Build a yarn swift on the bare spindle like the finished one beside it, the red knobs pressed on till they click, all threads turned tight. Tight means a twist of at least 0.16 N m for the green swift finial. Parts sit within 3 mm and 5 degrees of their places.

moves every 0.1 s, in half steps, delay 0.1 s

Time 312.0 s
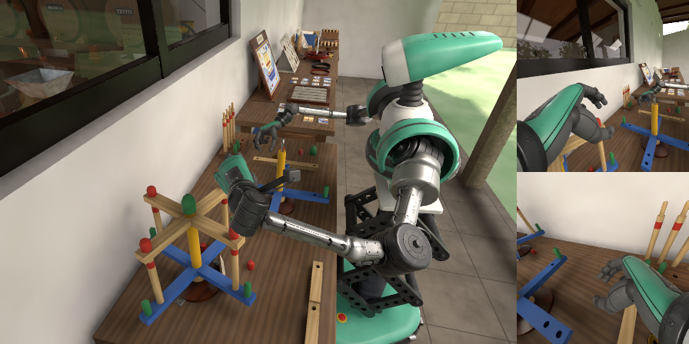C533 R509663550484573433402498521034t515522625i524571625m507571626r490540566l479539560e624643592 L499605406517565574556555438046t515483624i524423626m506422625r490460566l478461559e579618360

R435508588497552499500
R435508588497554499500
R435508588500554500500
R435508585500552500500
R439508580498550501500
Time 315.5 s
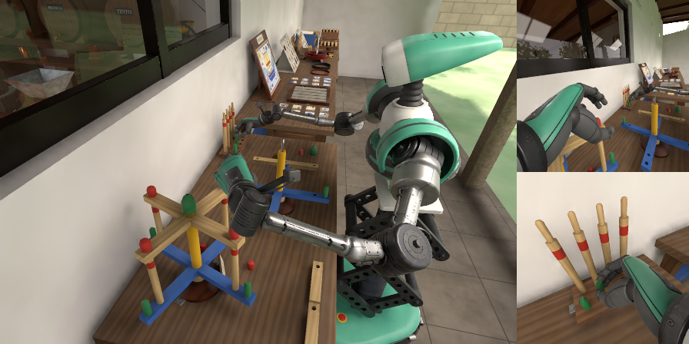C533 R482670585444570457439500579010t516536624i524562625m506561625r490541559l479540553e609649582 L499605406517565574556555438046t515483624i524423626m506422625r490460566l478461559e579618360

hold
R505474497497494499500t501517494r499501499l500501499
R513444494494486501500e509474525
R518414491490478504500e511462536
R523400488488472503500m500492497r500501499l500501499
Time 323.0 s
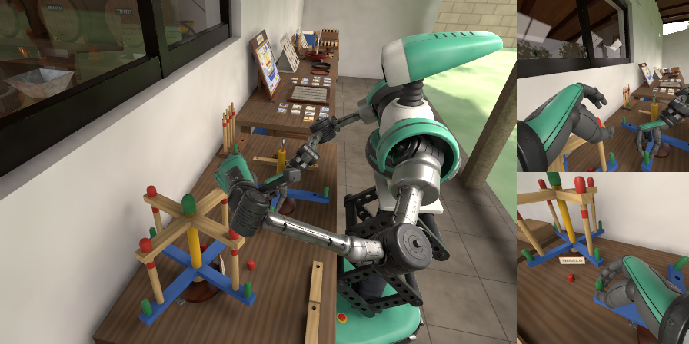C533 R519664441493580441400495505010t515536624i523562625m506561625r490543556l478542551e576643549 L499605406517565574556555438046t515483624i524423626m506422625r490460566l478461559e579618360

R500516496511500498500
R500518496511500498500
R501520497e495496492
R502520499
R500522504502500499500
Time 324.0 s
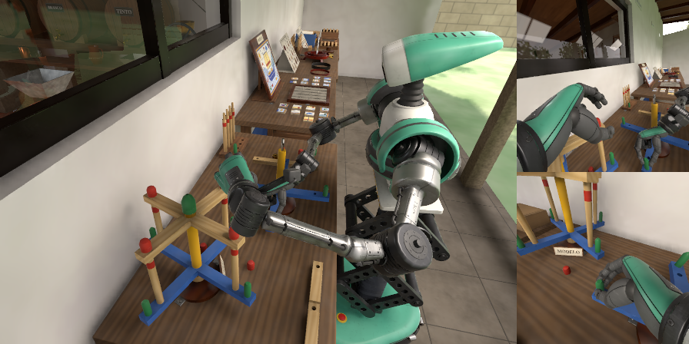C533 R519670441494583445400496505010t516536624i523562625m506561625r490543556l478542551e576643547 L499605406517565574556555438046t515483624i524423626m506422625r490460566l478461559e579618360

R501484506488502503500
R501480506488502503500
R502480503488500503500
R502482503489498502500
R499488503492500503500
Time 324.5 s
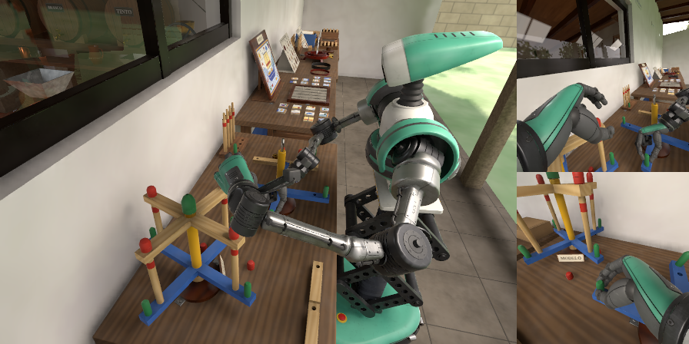C533 R520665442492577436400494505010t514536623i523561625m507561625r490543556l478542551e578645551 L499605406517565574556555438046t515483624i524423626m506422625r490460566l478461559e579618360

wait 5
R502500499
Rt502517494i499491497
hold
R502498499
hold
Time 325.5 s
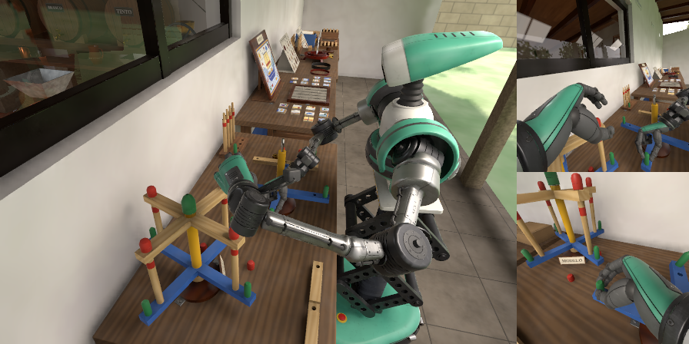C533 R520665442491576435400494506010t515536623i524561625m507561625r490543556l478542551e579645551 L499605406517565574556555438046t515483624i524423626m506422625r490460566l478461559e579618360

Rt501513496i499493498m500494498
Rt500504498i499498499m500498499
Rt500499500i500501500m500501500
Rt500499500i500501500m500501500
Rt500499500i500502500m500502500
R500500500t500499500
R499496503t500498500i500502500m500502500
R503480517t500491500i500508500m500508500r500498502l500499501e496486517
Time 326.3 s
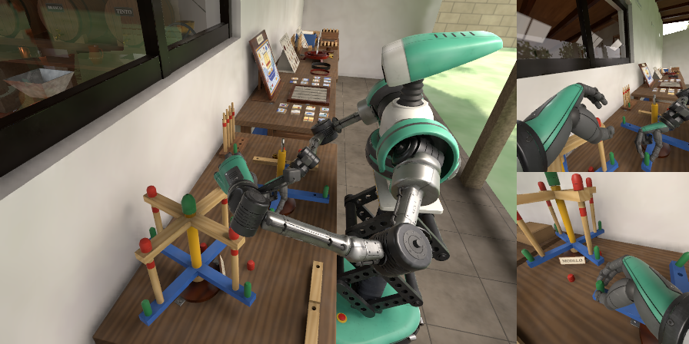C533 R520665442491576435400494506017t514532624i524565625m507564625r490543556l478542551e578645551 L499605406517565574556555438046t515483624i524423626m506422625r490460566l478461559e579618360

R505458530t501490500i500507500r500498506l501498505
R504430533502496499500r500500505l500498504
R503408527506494499500r500499503l501498504
R500394514509492499500r500500502l500499504e465438508
R499388503511490498500r500500502l501499504
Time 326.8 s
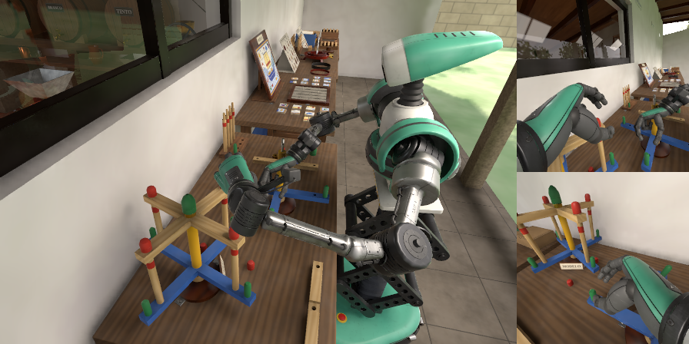C533 R520644449494579439400494501033t515523624i523571625m507571625r490541562l478539557e574635556 L499605406517565574556555438046t515483624i524423626m506422625r490460566l478461559e579618360

R499386498512488500500r500500502l500500503
R500386500512488500500r500500502
R496386509513486499500r500500502
R491392524518484498500r500500502e474418493
R481412549524478497500
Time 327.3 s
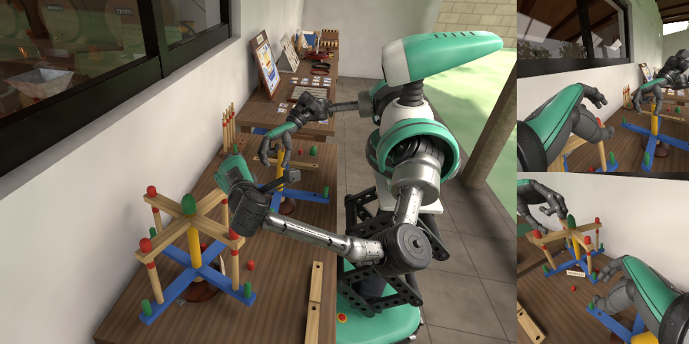C533 R520616452502587450401495488033t515523624i523571625m507571625r490541565l478539559e566617553 L499605406517565574556555438046t515483624i524423626m506422625r490460566l478461559e579618360

R473438574528474496500r500499501
R467474591530474495500
R467506598528474496500
R467526598527474497500
R469536597528476499500
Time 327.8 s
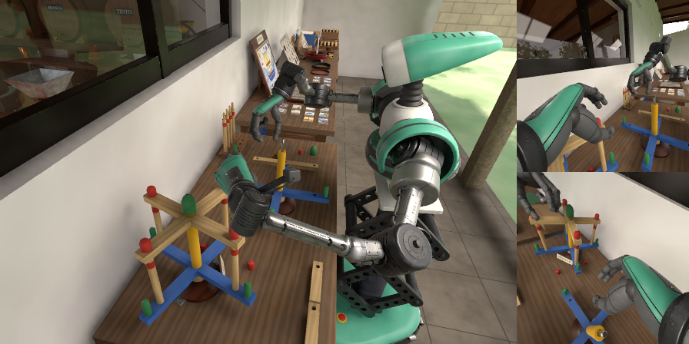C533 R513613474513595473406503467033t515523624i523571625m507571625r490540566l478539559e567608561 L499605406517565574556555438046t515483624i524423626m506422625r490460566l478461559e579618360

R468542596529476501500
R469542595527476502500
R469542595525476503500
R470540596525476503500
R470540596526474505500
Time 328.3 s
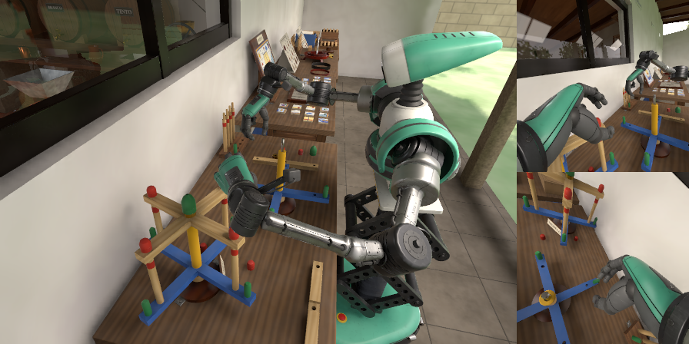C533 R504624500515599499415512449033t515523624i523571625m507571625r490540566l478539559e571609569 L499605406517565574556555438046t515483624i524423626m506422625r490460566l478461559e579618360

R472540595526474505500e517496527
R471542593526474507500e517498527
R472540595526474507500e519500526
R470544596524474509500
R470540596524472509500
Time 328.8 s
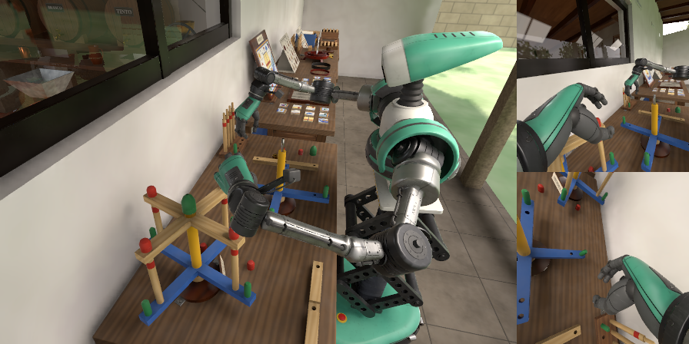C533 R495636529505596526429521433033t515523624i523571625m507571625r490540566l478539559e576609575 L499605406517565574556555438046t515483624i524423626m506422625r490460566l478461559e579618360

R472544595525472510500
R473542597524472511500
R475544596520472513500
R475546596517470515500
R475556593508470521500
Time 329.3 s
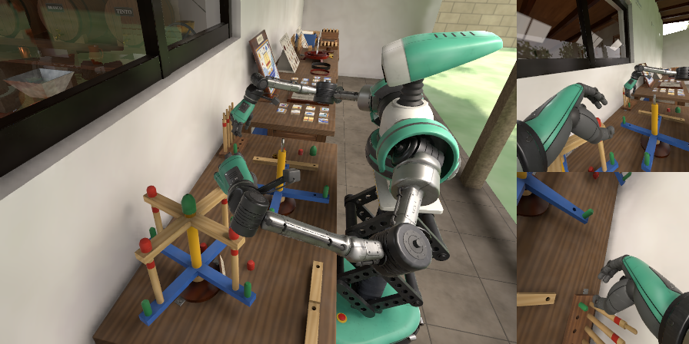C533 R487647554485590541445527421033t515523624i523571625m507571625r490540566l478539559e581613582 L499605406517565574556555438046t515483624i524423626m506422625r490460566l478461559e579618360

R475562589500470526500
R475570581487470529500
R477570573477472528500
R482560558477478524500
R488544541481484519500e513524502
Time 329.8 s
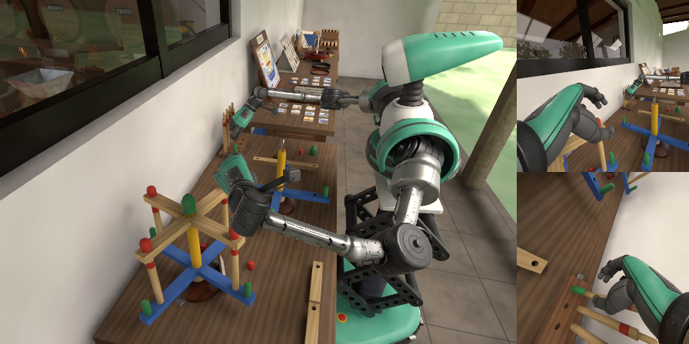C533 R481663571459588524459506409033t515523624i523571625m507571625r490540566l478539559e591624587 L499605406517565574556555438046t515483624i524423626m506422625r490460566l478461559e579618360

R494524520490492511500
hold
hold
hold
R499524498
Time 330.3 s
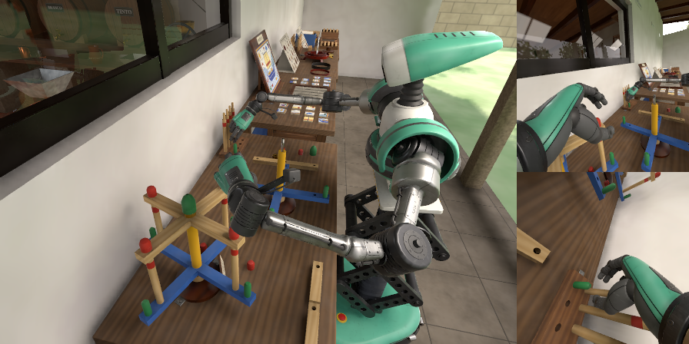C533 R480666573454587519462500407033t515523624i523571625m507571625r490540566l478539559e592625587 L499605406517565574556555438046t515483624i524423626m506422625r490460566l478461559e579618360

R499546498t500501500i500499500m500498500
R501556497t500503500i500496500m500496500
R499546498
R501530497t500501500i500501500m500499500
Rt500507499i500498500m499497499r500501499l501500499
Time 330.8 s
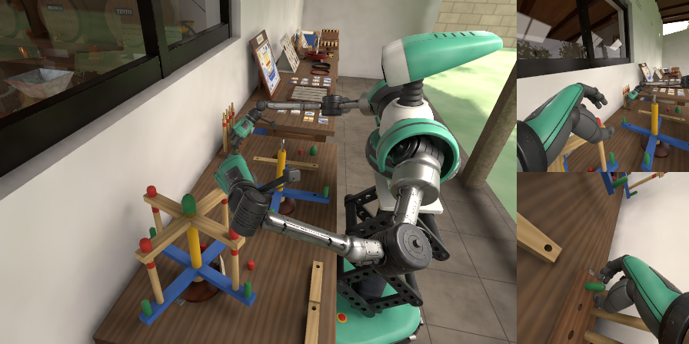C533 R480677573454587519462500407028t515525624i523568625m507568625r490540566l478539559e591629585 L499605406517565574556555438046t515483624i524423626m506422625r490460566l478461559e579618360

Rt500498500i500501500m499500500r500500501l501500500
Rt500504500i500497500m500497500r500500499l500500499
Rt500498501i500499500m500499500r500500501l500500501
Rt500505501i500494500m500496500
Rt500508500i500491500m500496500
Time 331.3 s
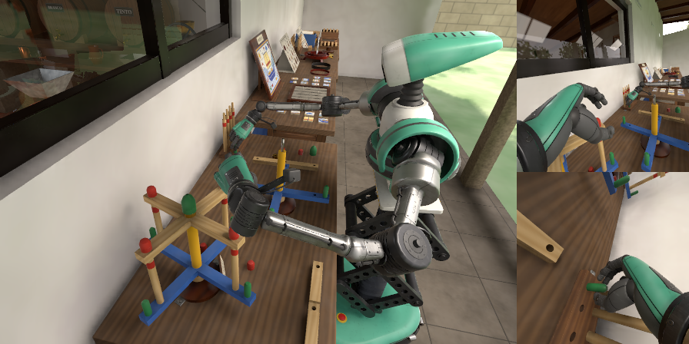C533 R480677573454587519462500407023t515528624i523566625m506565625r490540566l479539559e591629585 L499605406517565574556555438046t515483624i524423626m506422625r490460566l478461559e579618360

Rt500504500i500496500
Rt500504500i500496500m500496500
Rt500498500i500501500m500496500
Rt500504499i500498500m500499500r500500499
Rt501512496i499495498m500497498r500500497l500500498
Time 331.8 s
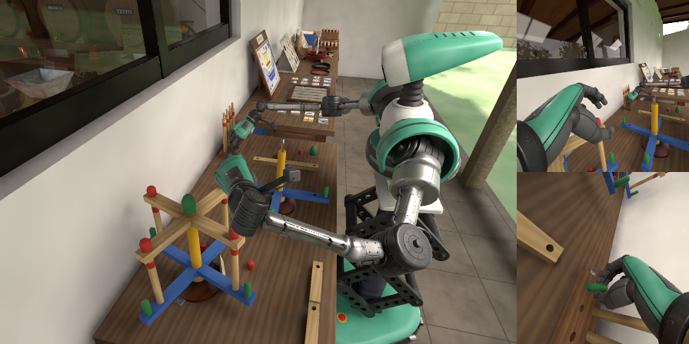C533 R480677573454587519462500407013t515532624i524561625m506561625r490540566l479539560e591629585 L499605406517565574556555438046t515483624i524423626m506422625r490460566l478461559e579618360

Rt501515495i499494498m500496497l501500497
R500496500t501510497i499495498m500496498r500500497
R500484500t501510497i499494498m500495498r500500497l501501497
R500470500t501510497r500500497
R500464500t501512496i499493498m500494497r500500497l500500498
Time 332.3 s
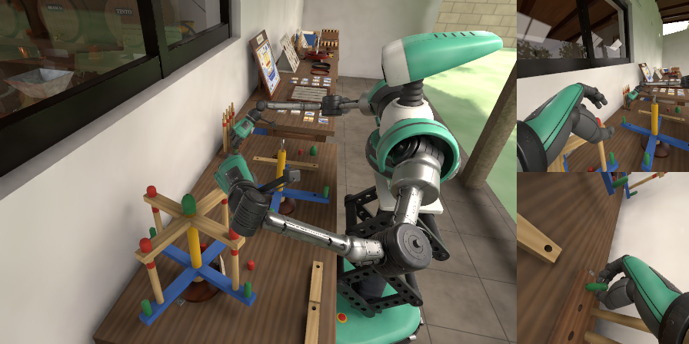C533 R480674573454587519462500407011t515535623i524560625m506561625r490540561l479540556e591628585 L499605406517565574556555438046t515483624i524423626m506422625r490460566l478461559e579618360

R500466500r500500497l500500498
R501478502l500500498
Rt501513496m499494498r500501497l500501498
R500498500l500501498
Rt502514496i499493498
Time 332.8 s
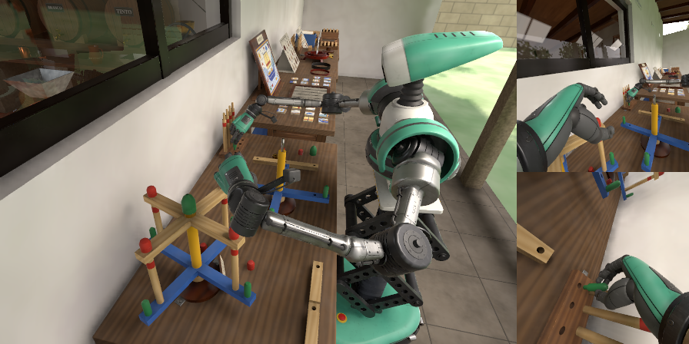C533 R480669573454587519462500407010t515535623i524560625m506561624r490541558l479540553e591627586 L499605406517565574556555438046t515483624i524423626m506422625r490460566l478461559e579618360

Rt502514495i499492497m500493497r499501499l500501499
Rt502515495m500492497l500501499
R510494494498494501500i498491497r499501499
R526484481498486501500t502516495r500501499
R545470467497478499500t502516494
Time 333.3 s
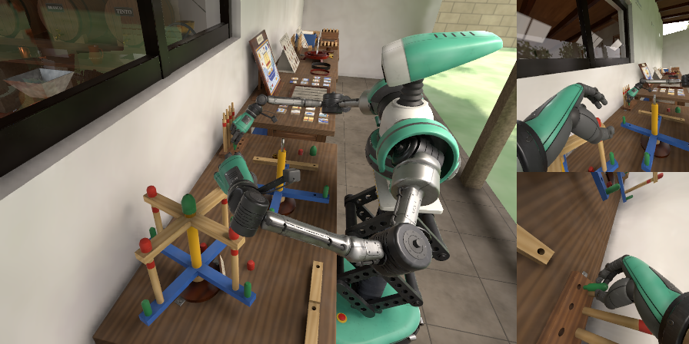C533 R482668571453587516467499406010t515535624i524559625m506561625r490542556l478542551e593627587 L499605406517565574556555438046t515483624i524423626m506422625r490460566l478461559e579618360

R560458456499470498500t502517494i498491497m499492497r500501499
R570454447498464497500e534486528
R577456442498460497500m500491496e533484527
R579460441496458498500
R580468439496458498500
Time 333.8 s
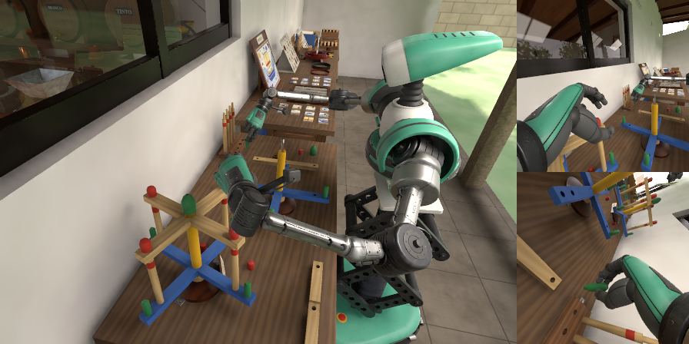C533 R500657557451587500497499400010t515535624i524559625m506560625r490543556l478542551e602624594 L499605406517565574556555438046t515483624i524423626m506422625r490460566l478461559e579618360

R581476438498456497500
R583484437497456495500
R583492437499456494500
R582500435500456496500e513500506
R582508435498456497500e509502504
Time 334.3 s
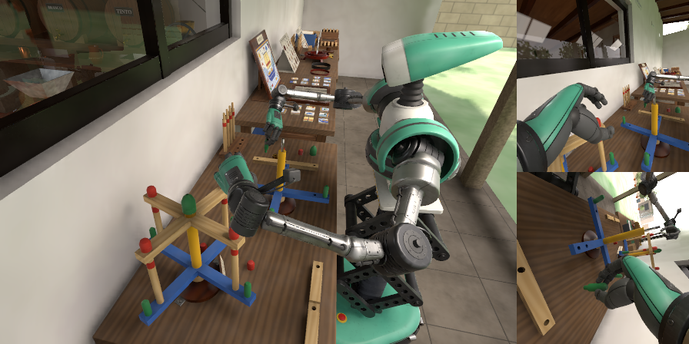C533 R521654540457588482535498406010t515535624i524559625m506560625r490543556l478542551e607624596 L499605406517565574556555438046t515483624i524423626m506422625r490460566l478461559e579618360

R579514437497456495500e507508500
R569516445499462494500
R553514457500472496500
R532510473499482498500
R514504489
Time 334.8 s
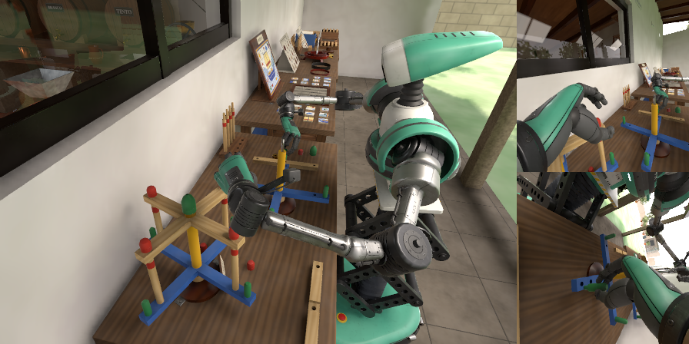C533 R538658527467589469561496421010t515535624i524559625m506560625r490543556l478542551e609626596 L499605406517565574556555438046t515483624i524423626m506422625r490460566l478461559e579618360

hold
hold
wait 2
R498504497504500495500
R495508496506500494500
R496510498505500497500
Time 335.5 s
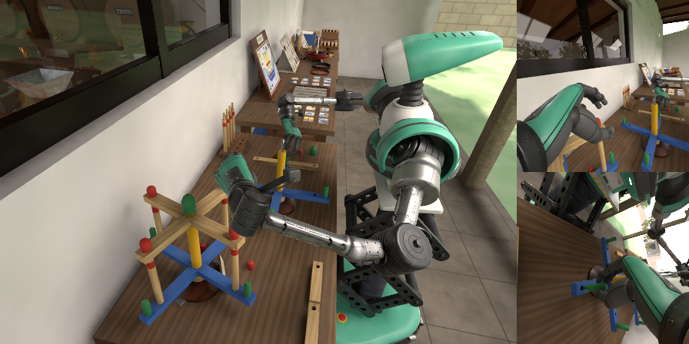C533 R537659526469591471561495421010t515535624i524559625m506560625r490543556l478542551e607627595 L499605406517565574556555438046t515483624i524423626m506422625r490460566l478461559e579618360

R499508498
R502508499
R501510502
R500514504496500500500
R501518506489500502500
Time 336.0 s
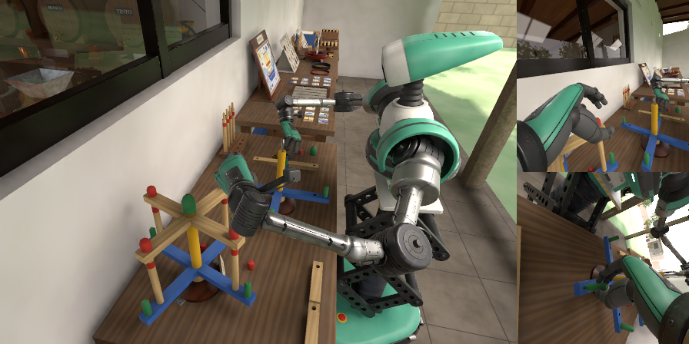C533 R537661526469591471561495421010t515535624i524559625m506560625r490543556l478542551e607628595 L499605406517565574556555438046t515483624i524423626m506422625r490460566l478461559e579618360

R503522508485500502500
R503522508485500502500
R500526504489498502500
R500528500494498501500
R499528498
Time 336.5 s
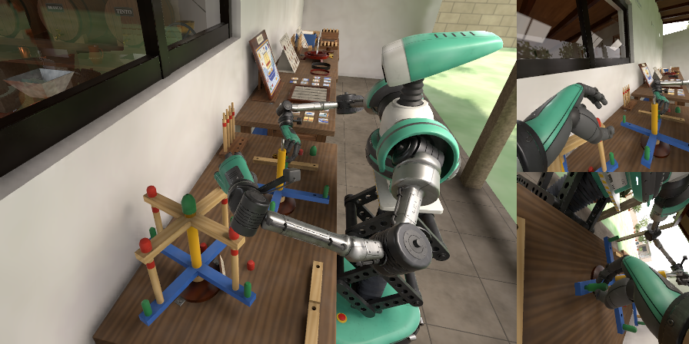C533 R537667527468587461562488422009t515535624i524559625m506560625r490543556l478542551e611631595 L499605406517565574556555438046t515483624i524423626m506422625r490460566l478461559e579618360

R499526498
R499518498
hold
R501498497503500498500
R500490496510500496500
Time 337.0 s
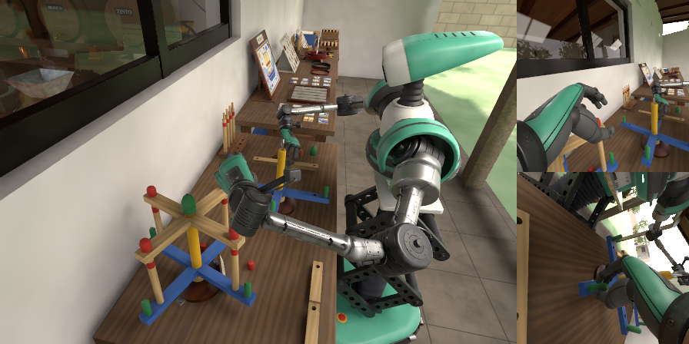C533 R537670527468587462562489422009t515535624i524559625m506560625r490543556l478542551e611632595 L499605406517565574556555438046t515483624i524423626m506422625r490460566l478461559e579618360

R499482494512500497500
R499478494513500499500
R500476493512500497500
R500480496512500497500
R499488498e491488501
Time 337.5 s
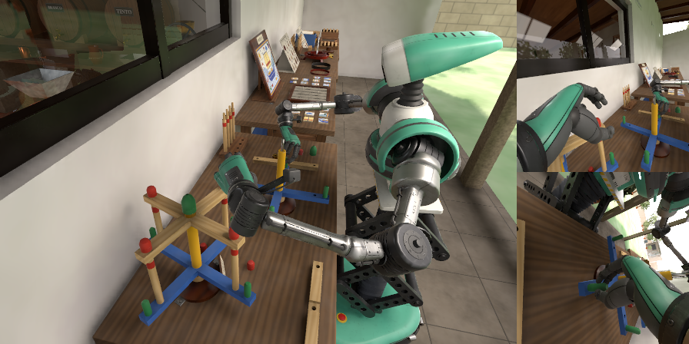C533 R537665526470591472561496421009t515535624i524559625m506560625r490543556l478542551e607629594 L499605406517565574556555438046t515483624i524423626m506422625r490460566l478461559e579618360

R500496500
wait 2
Rt501509497i499495498m500496498
Rt500499500i500499500m500499500
Ri500501500m500501500
Rt500499500i500502500m500502500
Rt500499500i500503500m500502500
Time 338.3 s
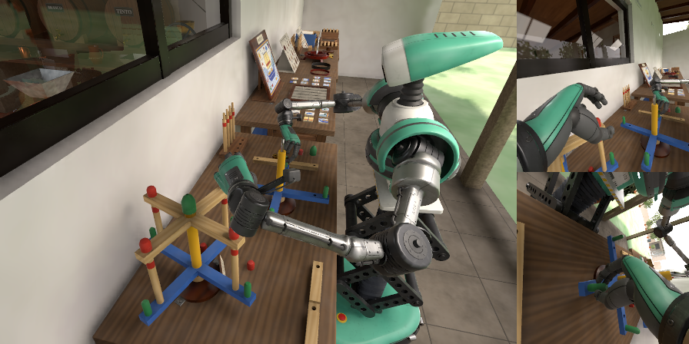C533 R537665526470591473561496421015t515533624i524563625m506563625r490543556l478542551e606628594 L499605406517565574556555438046t515483624i524423626m506422625r490460566l478461559e579618360

Rm500502500
Rt500499500
hold
R505486504t500494500i500505500m500505500r500499502l500499501
R511462510t500491500i500508500m500507500r500499504l500498504
R516434511502508499500r500498507l500499503
R519414507503524498500t500495500l501499505
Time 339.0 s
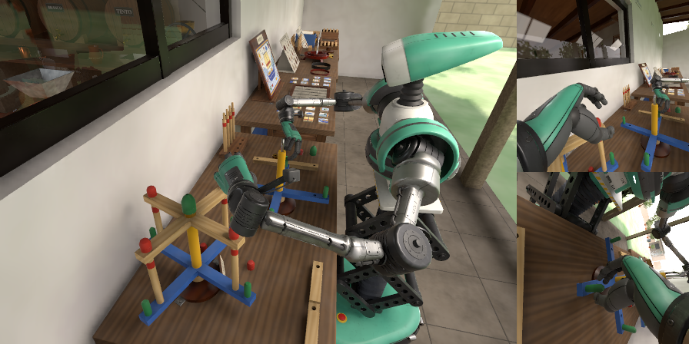C533 R539658528470592474560496420030t515525624i524570625m507570625r490541560l478540554e608626596 L499605406517565574556555438046t515483624i524423626m506422625r490460566l478461559e579618360

R519400500504538495500r500500503
R515398493504548495500m500501500r500500502l500500503
R511400491506554494500r500500502l500500502e513454518
R507404493505556492500r500500502l500500502e508454514
R500414504504556491500r500500502e504460510
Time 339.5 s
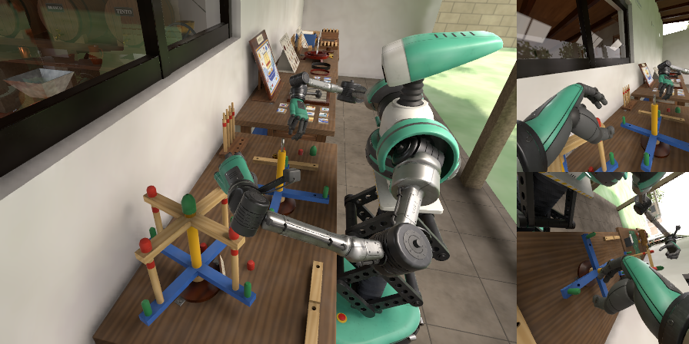C533 R543633527467594492522499402033t515523624i524571625m507571625r490541564l478540558e612615601 L499605406517565574556555438046t515483624i524423626m506422625r490460566l478461559e579618360

R493426519501556490500e504466507
R486444535500556488500t500499500e509472506
R478458551500556488500l501499501
R468474569497556488500
R461490585494554487500
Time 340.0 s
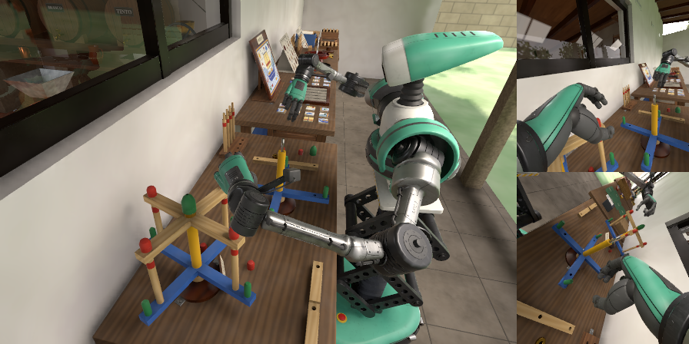C533 R537619541478597507467499406034t515522624i524571625m507572625r490541566l479539560e615608602 L499605406517565574556555438046t515483624i524423626m506422625r490460566l478461559e579618360

R456500596493554488500
R453508602494554490500
R452512605492554491500
R452512605490552492500
R452510605490552492500
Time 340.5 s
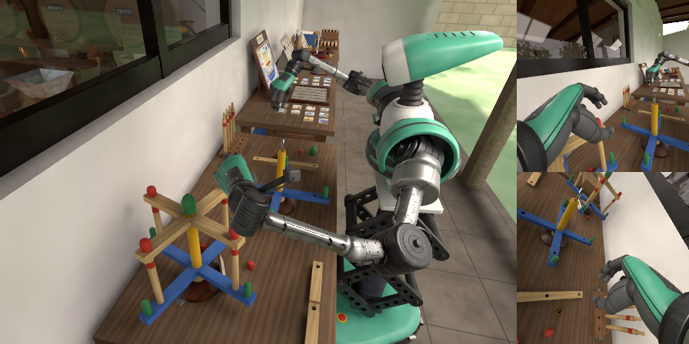C533 R526621567491599506427497432034t515522624i524571625m507572625r490541566l479539560e619607604 L499605406517565574556555438046t515483624i524423626m506422625r490460566l478461559e579618360

R452512605490552492500
R451512606489554493500
R451512606488554496500e489498497
R452512605489552497500e483496496
R452512605488552500500
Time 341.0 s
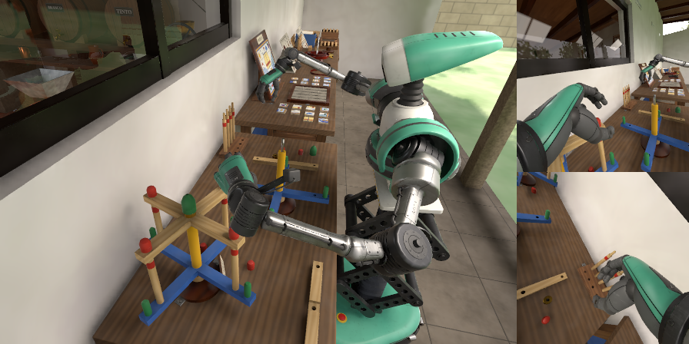C533 R515624592497600497405497469034t515522624i524571625m507572625r490541566l479539560e616607603 L499605406517565574556555438046t515483624i524423626m506422625r490460566l478461559e579618360

R453512602488552500500
R452512601488554500500
R446514588488554500500
R440516570488554503500
R433520544488554503500
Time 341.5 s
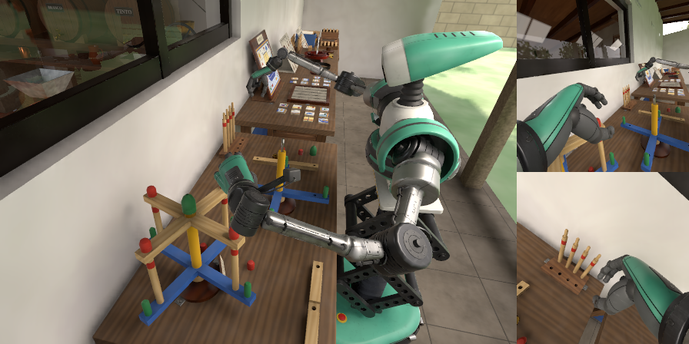C533 R501627616494599486402496518034t515522624i524571625m507572625r490541566l479539560e605607599 L499605406517565574556555438046t515483624i524423626m506422625r490460566l478461559e579618360

R425520519489554502500
R416522491489552502500
R411526466489552502500
R419524456492546503500
R436518458494534501500
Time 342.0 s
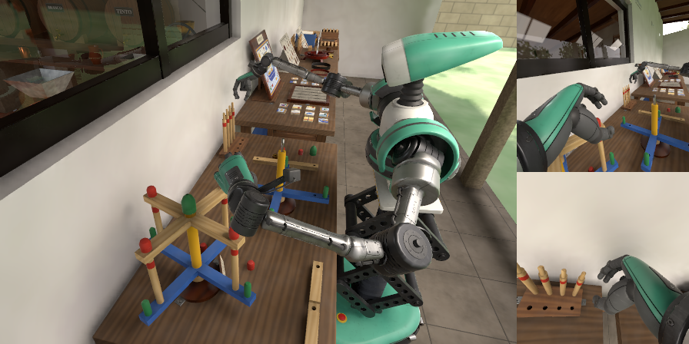C533 R479633613484597480422500562034t515522624i524571625m507572625r490541566l479539560e588606589 L499605406517565574556555438046t515483624i524423626m506422625r490460566l478461559e579618360

R459510472497522502500
R482504486
hold
hold
hold
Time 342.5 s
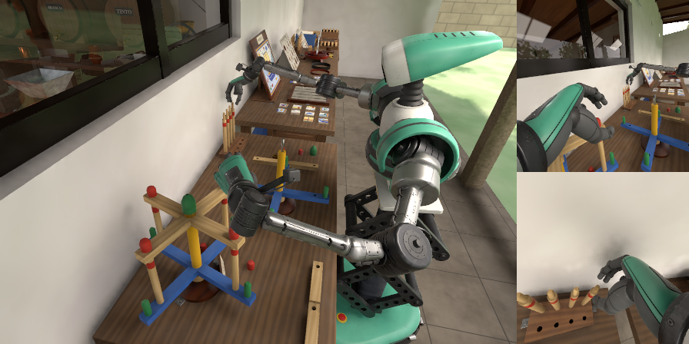C533 R475634610482596480426500567034t515522624i524571625m507572625r490541566l479539560e583606585 L499605406517565574556555438046t515483624i524423626m506422625r490460566l478461559e579618360

R498522497
R494544494t500502500i500498500m500498500e500512500
R495556496502500499500t500501500i500499500m500499500
R497546499t500506499i499497499m500497499r500500499l500501499
R502528499t500503500i500498500m500497500r500499500l500501500
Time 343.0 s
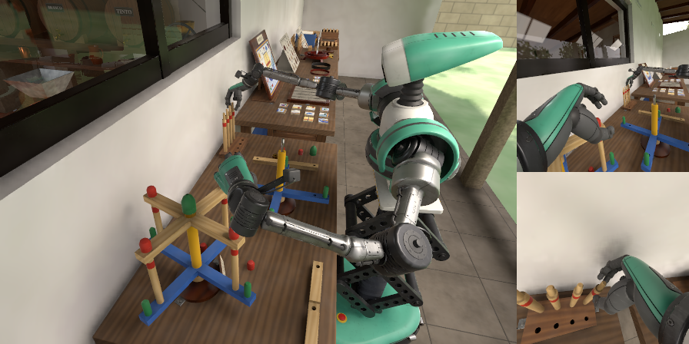C533 R474644609483597481426500567031t515524624i524569625m507570625r490541566l479539560e583609584 L499605406517565574556555438046t515483624i524423626m506422625r490460566l478461559e579618360

R502510499m500499500
Rt500499501i500500501m500500501r500500501
R500498500t500501500m500499500l500499500
Rt500506499i500498499m500497499r500501499l500500498
Rt500504500i500495500m500495500r499500500l500499500
Rt500508500i500495500m500491500r500499500
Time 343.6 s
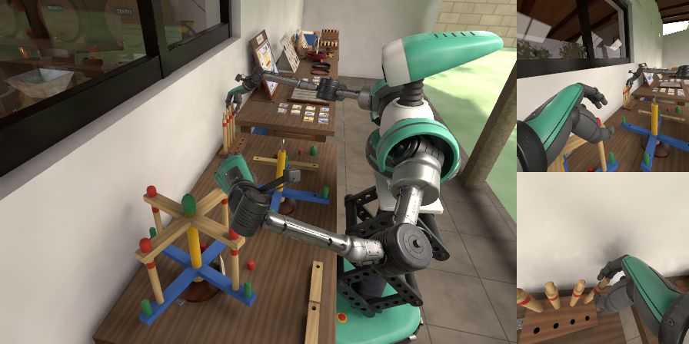C533 R474645609483597481426500567021t515530624i524566625m506566625r490541565l479539559e584610584 L499605406517565574556555438046t515483624i524423626m506422625r490460566l478461559e579618360

Rt500502501i500494501m500497501r500500501
Rt500502500i500495500m500495500
Rt500503500i500495500m500497500
Rt500503499i500498499m500498499r500500499
Rt501509497i499497498m500497498r500500497l501501498
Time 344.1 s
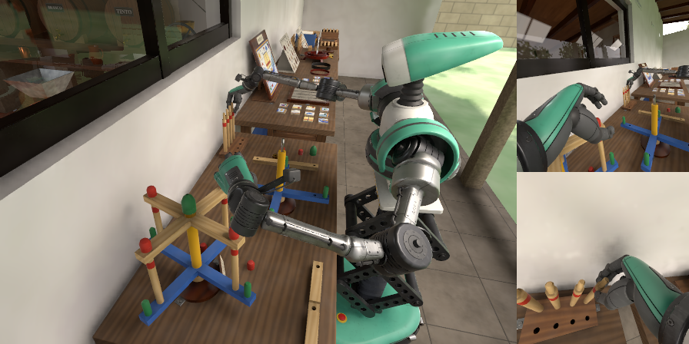C533 R474645609483597481426500567013t515532624i524561626m507559625r490540566l478539560e584610584 L499605406517565574556555438046t515483624i524423626m506422625r490460566l478461559e579618360

Rt501512496i499495498m499496498
R500498500r500500497l501501497
R500486500t501506498m500497499r500500497l501500497
R500470500
R500462500r500500497l500500498
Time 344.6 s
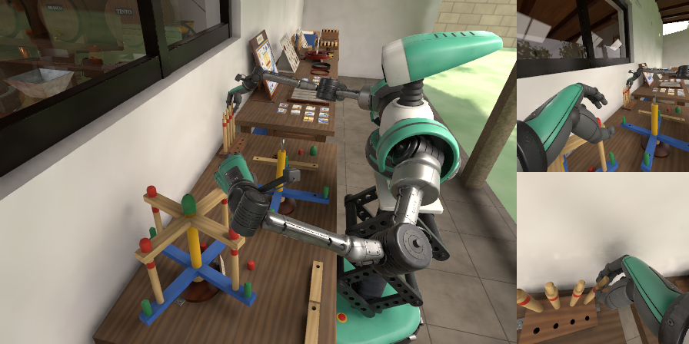C533 R474644609483597481426500567010t515534623i524561626m506559624r490540562l479540556e583609584 L499605406517565574556555438046t515483624i524423626m506422625r490460566l478461559e579618360

R502464499i499495498r500500497l500500498
R502478499
Rr500501497l500501498
hold
hold
